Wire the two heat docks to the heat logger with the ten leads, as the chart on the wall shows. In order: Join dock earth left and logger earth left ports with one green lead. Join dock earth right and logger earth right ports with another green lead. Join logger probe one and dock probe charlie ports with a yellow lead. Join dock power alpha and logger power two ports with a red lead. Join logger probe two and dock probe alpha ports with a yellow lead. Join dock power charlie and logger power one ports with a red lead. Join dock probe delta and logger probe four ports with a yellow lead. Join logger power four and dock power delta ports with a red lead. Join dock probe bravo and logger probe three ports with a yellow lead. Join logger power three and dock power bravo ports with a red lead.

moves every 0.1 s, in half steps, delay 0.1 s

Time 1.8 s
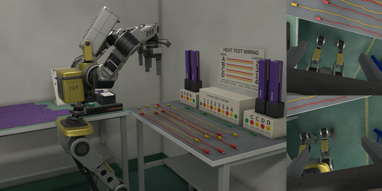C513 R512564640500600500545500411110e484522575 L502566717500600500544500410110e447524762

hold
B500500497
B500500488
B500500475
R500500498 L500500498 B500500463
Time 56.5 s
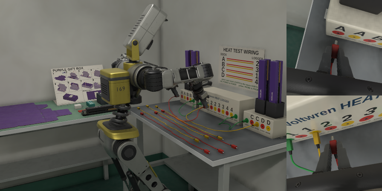C513 R600637727542586529542510410013e578565643 L562637807545587522544500410013e469564782

R506506503500498500500 L506504503500502500500
hold
hold
hold
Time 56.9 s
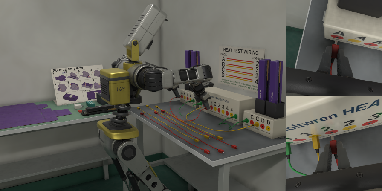C513 R601638728541586530544510411013e577567644 L563638808545587522543500410013e473564781

R506500503500502500500 L504500500
R510498505 L510500503
R511500507 L512500505
R514500505 L511500507
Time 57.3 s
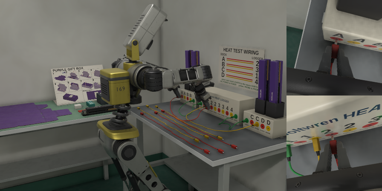C513 R603638729542586529543510410013e577568644 L565638808545587522543500410013e474565781

R515500507 L515500507
R519500510 L519500510
R521500510 L523500510
R525500512 L525500512
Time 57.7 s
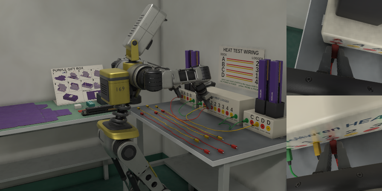C513 R604638730541587529543510410013e576569646 L566638809544587521543500410013e477565781

L523500510
hold
hold
R508500503 L508500503
R498500500 L498500498
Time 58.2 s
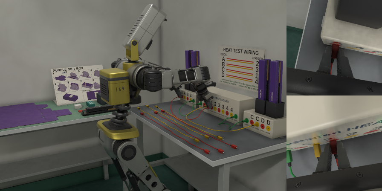C513 R605638730540587528543509410013e575569646 L567638810543588521543500410013e478565781

R496500498 L496500498
R496500498 L496500498
hold
hold
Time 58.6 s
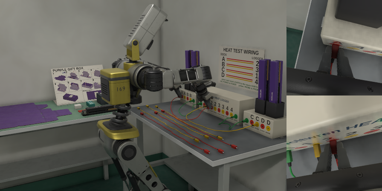C513 R605638730542586530543510410013e576568645 L567638810545586522543500410013e477565781

R498500498500500500510 L498500498500500500510
R500500500 L500500500
hold
hold
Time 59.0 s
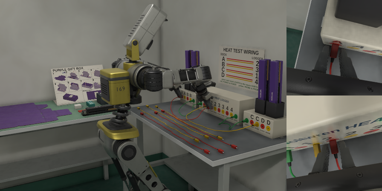C513 R605638730542586530543510410023e576569645 L567638810545586522543500410023e476565781

hold
hold
R490478483498506500500 L485478493500494500500
R481456462498512500500 L471458483500488500500
R481450440500522500500 L464452479500478500500
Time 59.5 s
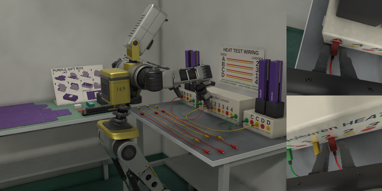C513 R604635728543586528540509409023e577567644 L565635809545586523546500411023e475564781

R487464424498530500500 L462462476500470502500e466480501
R493476421496534500500 L466476477498466502500e476484500
R495484421498536500500 L468486479498464500500e488486499
R497492421498538500500 L470492479500464500500e492490499
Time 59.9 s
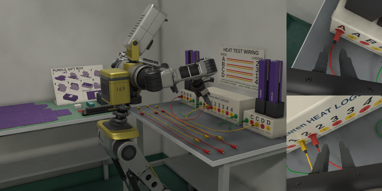C513 R601627712548586517519508402023e581558635 L557628803538587532564500423023e467560782

R499496422496536500500 L472494479500464500500e496496500
R499498424496536500500 L472496481500464500500
R497500423498536502500 L470500481500464500500
R497502423498536502500e507490467 L470502479500464500500
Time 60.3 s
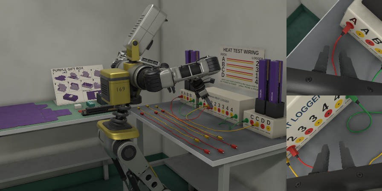C513 R600627695551586502492507401023e583555628 L550627799528587541583500444023e466559781

R497502423496536500500e505488470 L470502479500464500500
R495504423496536500500 L470504479500464500500
R495506423498536502500 L470506479500464500500
R495506421498536502500 L468506477500464500500
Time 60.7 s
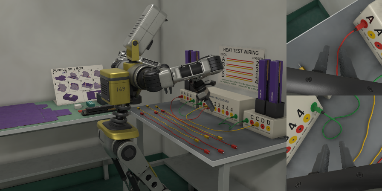C513 R599627676548586485462505408023e585553618 L543627794514586548596500471023e467559781

R495508421498534502500 L468508477498464500500
R493510421498534502500 L468510479498464500500
R493510421496536502500 L468512479500464502500
R493512421498536502500 L468512477500464502500
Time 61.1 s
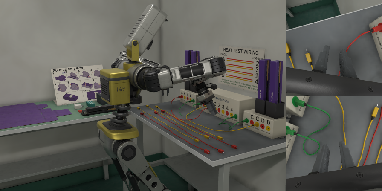C513 R598629658541587472439503421023e586554608 L536629789501587550600500498023e470559781

R493514421498536502500 L466514477500466500500
R493518421498536502500 L466518477500466500500
R493520423498536502500 L466520479500464500500
R493522427498532502500 L468522479500466500500
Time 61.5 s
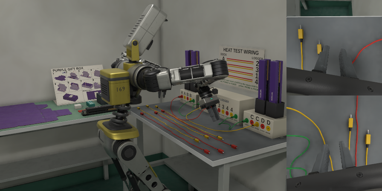C513 R597632643532587462422502438023e585556599 L529632785489587549598500521023e471560781

R494522433498530502500e494508459 L472522481500470500500
R495518445498524502500e493504463 L477520484500476500500
R496514459500518502500e494506473 L481516488500482500500
R498510478500510500500 L489510493500490500500
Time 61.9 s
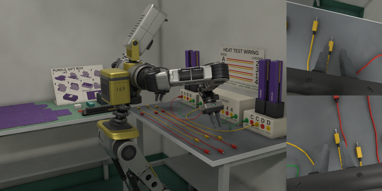C513 R595637630522587455411500455023e584558590 L523637781479586546591500541023e473562781

hold
hold
hold
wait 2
R503508494 L497510506
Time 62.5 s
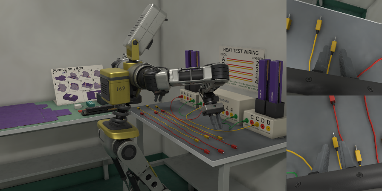C513 R595638628521587455409500458023e584559588 L522638780478586545590500544023e473562781

R505518488 L495522512
R505526486 L493530513
R505530488 L495532512498500500500
R503530492 L497530508
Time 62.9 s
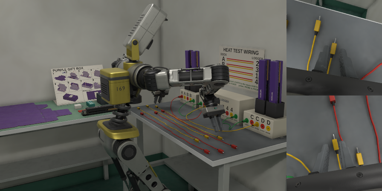C513 R596641626521587455409500458023e584560587 L522642782478586545590500544023e473564781

R500526496 L498528504
R500520498 L498522502
R500516498 L500516502
R500508500 L500508500
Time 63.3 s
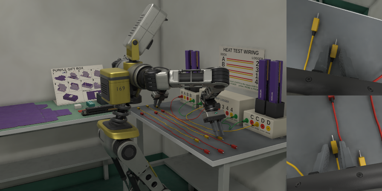C513 R597647625521586455409500458023e584563587 L521648784478587544590500544023e473566781

L500502500
hold
R500500500500500500477 L500500500500500500477
hold
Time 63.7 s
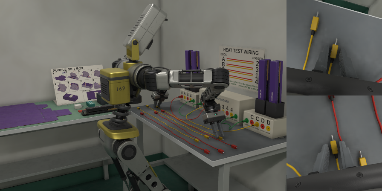C513 R597648625521587455409500458023e584564587 L521649784478587544590500544023e474566781

hold
hold
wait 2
R502478520500490500500 L510476503500510500500
R504456541500480502500 L519452508500520500500
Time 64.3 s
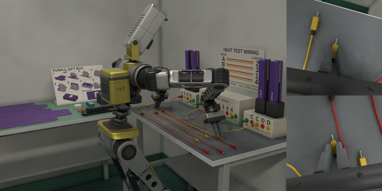C513 R597647625522586455410500457011e584563588 L521648784478587545590500543011e473566781

R505450559500472500500 L527446511500528500500
R506456569500466500500 L531454511500532500500e490478499
R505462575500464500500e505476551 L535460511500534500500e494478497
R503468577500464500500e503472553 L535466511500536500500
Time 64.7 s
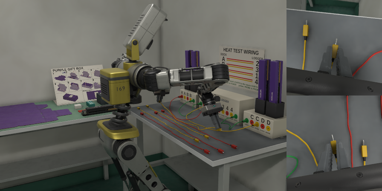C513 R598638636530587460420500440011e585559594 L526638786487587548597500526011e471562781

R503472577500464500500e503482551 L535472511500536500500
R503476575500464500500e502490546 L533476511500536500500
R505480575502464500500e498486544 L535478511502536500500
R503482575502464500500e496488546 L533482511500536500500
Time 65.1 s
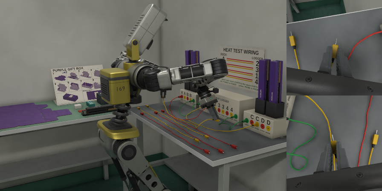C513 R598632653540586469439500421011e586555605 L534632788501587549600500498011e469559781

R501482574500464500500e496490544 L531482511500536500500
R501484574500464500500e496494542 L531484509500536498500
R501488574500464500500 L531488509500536500500
R499490574502466500500 L531490509500536500500
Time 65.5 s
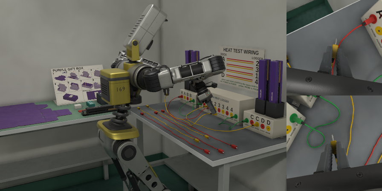C513 R599628669546587481463500407011e585552614 L541628790514587548596500471011e467559781

R497492576502466500500 L529492509500536500500
R497496574500464500500 L527494509500536500500
R497498574500464498500 L527498509500536500500
R495500574502464500500 L527502509500536500500
